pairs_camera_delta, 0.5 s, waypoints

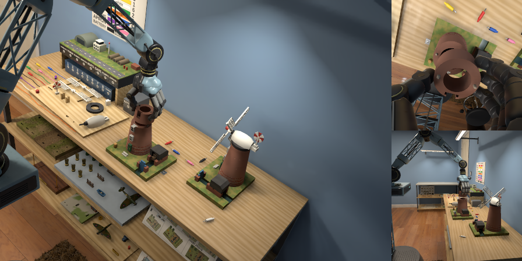R -217 -86 1538, -15 80 58, 94 30 -18, 76, tips 0 -50 176, 30 39 178, 0 49 178, -30 39 177. Base. Camera 1106, 18 -79 -58

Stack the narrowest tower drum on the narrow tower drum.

position x=-11 y=-1 z=+16 rotation rx=-0.3 ry=+3.3 rz=+2.2 grip=-15 thumb thumb_x=+0 thumb_y=+30 thumb_z=-6 index index_x=+0 index_y=-14 index_z=-2 middle middle_x=+0 middle_y=-27 middle_z=-4 ring ring_x=+0 ring_y=-15 ring_z=-3 | base forward=+0 left=+0 turn_left=+0.0
